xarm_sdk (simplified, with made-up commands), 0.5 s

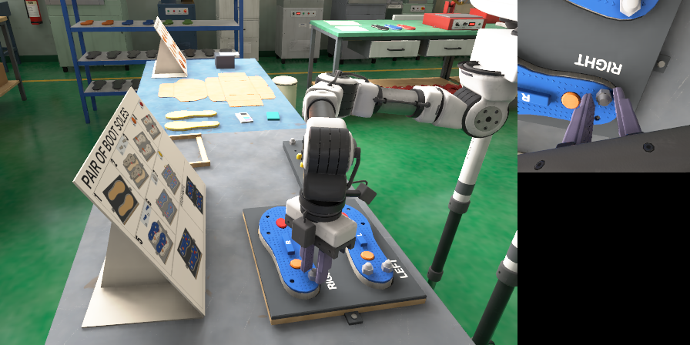R 656 404 54, 0 0 -100, -63 77 0, 25. Base. Camera 743 902 510, 2 -88 -48, -100 -3 2
arm.set_servo_cartesian([656.2, 404.4, 54.5, -179.9, -0.3, -140.6])
arm.set_gripper_position(191)
base.move(0.0, 0.0, 0.0)

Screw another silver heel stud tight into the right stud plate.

arm.set_servo_cartesian([656.0, 404.5, 54.1, -180.1, 0.1, -149.2])
arm.set_gripper_position(0)
base.move(0.2, -0.1, 0.0)
